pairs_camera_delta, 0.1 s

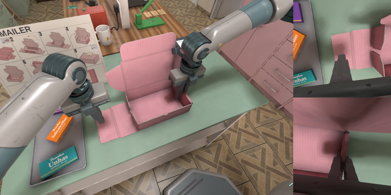R 151 -7 654, -1 58 82, 92 -31 23, 9. L -173 83 541, 4 55 83, 92 -35 19, 0. Base. Camera 552, 0 -58 -82

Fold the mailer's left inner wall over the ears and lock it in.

R: position x=+1 y=+5 z=+7 rotation rx=-0.2 ry=+0.3 rz=-0.2 grip=-1 | L: position x=-40 y=+27 z=+12 rotation rx=-1.2 ry=-1.4 rz=+1.9 | base forward=+0 left=+0 turn_left=+0.0
